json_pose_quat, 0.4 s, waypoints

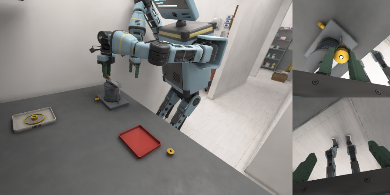R 359 -71 118, 0 0 -100, 0 -100 0, 110. L 574 33 154, 0 1 -100, -72 -70 0, 29. Base. Camera 748 882 461, -43 -78 -46, -90 42 12
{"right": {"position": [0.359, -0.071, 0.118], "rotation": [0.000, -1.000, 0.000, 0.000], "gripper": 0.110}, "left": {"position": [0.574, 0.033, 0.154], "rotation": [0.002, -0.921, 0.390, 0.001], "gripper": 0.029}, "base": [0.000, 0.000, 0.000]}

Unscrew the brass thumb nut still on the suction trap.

{"right": {"position": [0.358, -0.071, 0.118]}, "left": {"position": [0.574, 0.033, 0.155], "rotation": [0.004, -0.999, -0.049, -0.005], "gripper": 0.000}}
